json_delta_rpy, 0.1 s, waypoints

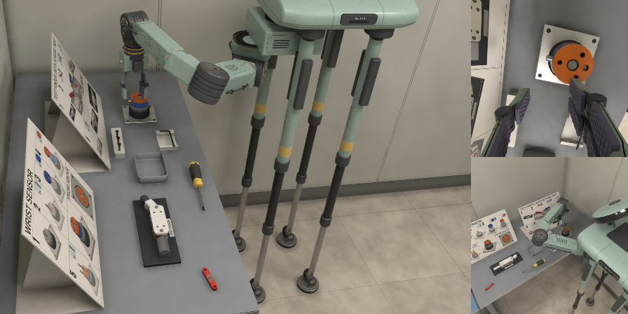R 599 -51 120, 0 0 -100, -98 -19 0, 50. Base. Camera 815 1570 1075, -28 -76 -59, -96 27 11

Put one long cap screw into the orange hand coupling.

{"arm": {"position": {"x": 16.6, "y": 27.2, "z": -0.1}, "rotation": {"roll": 0.1, "pitch": 0.0, "yaw": 3.9}, "grip": 0.16}, "base": {"forward": 0.4, "left": 0.1, "turn_left": 0.0}}
